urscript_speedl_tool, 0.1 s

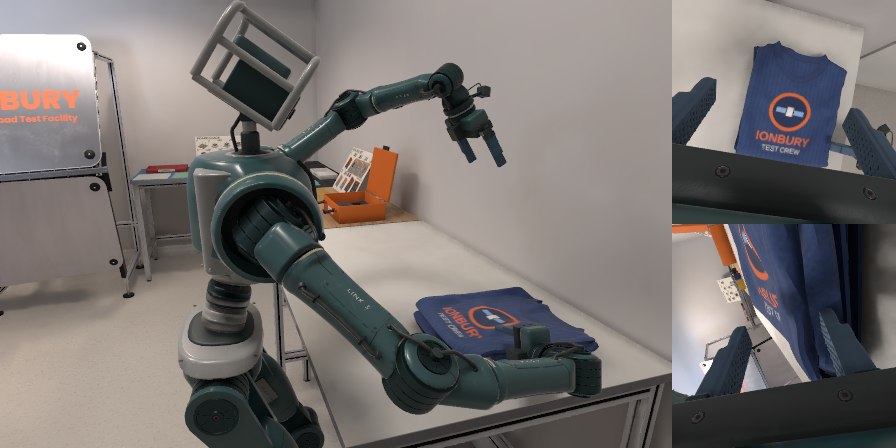R 346 499 787, -21 34 92, 7 94 -34, 60. L 354 142 1025, 52 85 8, 25 -6 -97, 110. Base. Camera 581, 0 28 96, 100 1 0

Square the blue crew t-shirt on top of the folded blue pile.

speedl(in_tool([-0.001, -0.010, 0.015, 0.00, 0.00, 0.00]), a=5) # right
rq_move(116) # right
speedl(in_tool([0.000, 0.000, 0.000, 0.00, 0.00, 0.00]), a=5) # left
rq_move(0) # left
set_base([0.000, 0.000, 0.00])
